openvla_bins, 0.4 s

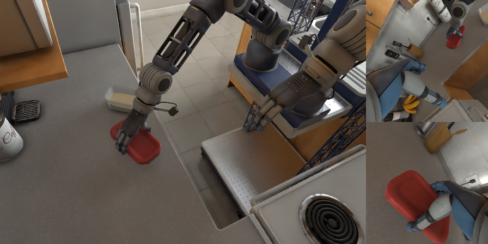R -150 60 778, -6 62 78, -66 56 -50, 81, tips 13 -13 101, 17 95 100, 3 93 102, -11 93 100. L 205 -18 557, -6 62 78, 90 -31 31, 81, tips 13 10 103, 18 -89 104, 3 -89 105, -11 -90 102. Camera 743, 6 -62 -78

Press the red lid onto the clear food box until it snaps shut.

109 71 167 131 104 98 252 128 128 128 128 128 128 128 128 128 128 128 128 128 128 128 128 128 128 255 128 128 128 128 128 128 128 128 128 128 128 128
